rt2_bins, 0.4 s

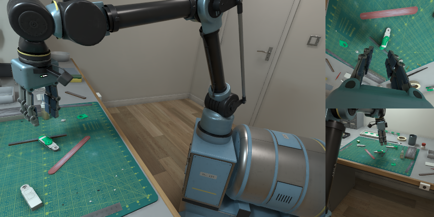R 809 586 106, 18 -11 -98, 26 96 -6, 44. Camera 391 964 371, 17 -90 -41, -96 -24 12

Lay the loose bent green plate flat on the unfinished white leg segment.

0 121 120 151 128 128 128 160
